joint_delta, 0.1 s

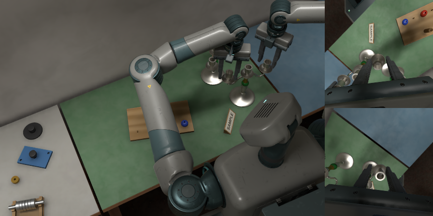R joints 127 55 -121 118 -71 81 115, 515 -315 189, 0 0 -100, -86 -52 0, 48. L joints 97 -2 -81 91 96 -99 -116, 515 -139 189, 0 0 -100, 48 88 0, 48. Torso joints 685. Base. Camera -280 407 1388, 53 -17 -83, -38 -92 -5

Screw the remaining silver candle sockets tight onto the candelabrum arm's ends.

R510501506496510510496500 L508500507497508494499500 B500500500
